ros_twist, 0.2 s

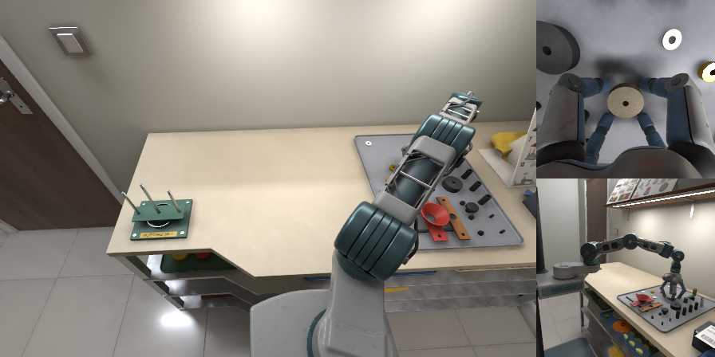R 603 -421 24, 0 0 -100, 71 71 0, 67, tips 0 -43 158, 43 0 158, 0 43 157, -43 0 157. Base. Head -3 52. Camera 16 159 731, 62 -3 -78, -5 -100 0

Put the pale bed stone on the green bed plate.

twist: {linear: {x: 0.000, y: 0.000, z: 0.000}, angular: {x: 0.00, y: 0.00, z: 0.00}}
gripper: {position: 0.058}
thumb: {thumb_x: 0.000, thumb_y: 0.026, thumb_z: 0.000}
index: {index_x: -0.027, index_y: 0.000, index_z: 0.000}
middle: {middle_x: 0.000, middle_y: -0.028, middle_z: 0.000}
ring: {ring_x: 0.027, ring_y: 0.000, ring_z: 0.000}
cmd_vel: {linear: {x: 0.000, y: 0.000}, angular: {z: 0.00}}
head: {pan: 0.00, tilt: 0.00}
